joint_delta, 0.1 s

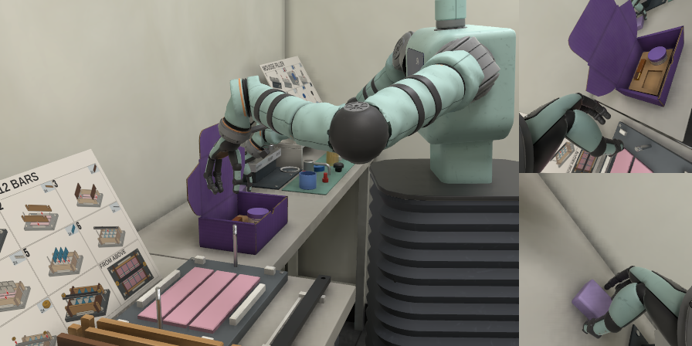R joints 25 49 -30 93 46 -69 64, 526 -332 827, 1 0 -100, 99 -15 1, 40, tips 13 3 104, 13 75 105, 6 36 62. L joints 57 58 -49 107 91 -84 38, 495 187 982, -9 17 -98, -75 64 18, 38, tips 13 -14 105, 18 -64 106, 3 -65 106. Torso joints 297. Base. Camera 359 1363 1335, 6 -96 -26, -100 -6 -1

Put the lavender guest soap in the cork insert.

R498497498494493508498501t500500500i500500500m500500500 L500500500500500500500501t500500500 B500500500
